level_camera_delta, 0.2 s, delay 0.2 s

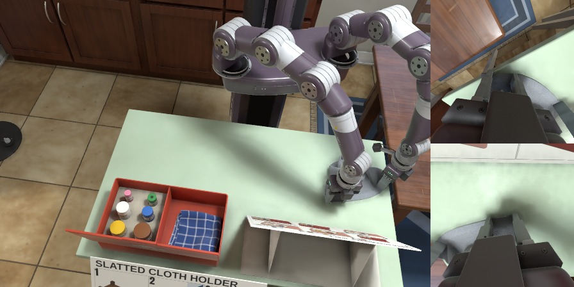R 441 1139 594, 0 100 0, -100 0 -6, 44. L 631 1139 662, 0 100 1, -76 0 -65, 42. Base. Camera 1155, 2 81 58, 100 -3 0

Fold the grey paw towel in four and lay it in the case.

R511502501500500500483 L492502493500500500482 B500500500
